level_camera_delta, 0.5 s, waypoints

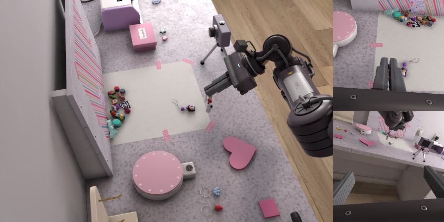R 707 695 644, -99 14 9, 2 -43 90, 110. L 87 743 702, -81 58 -11, -14 0 99, 2. Camera 871, -3 76 65, 100 4 0

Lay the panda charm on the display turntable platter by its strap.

R500500500500500500500 L490499477500501501498
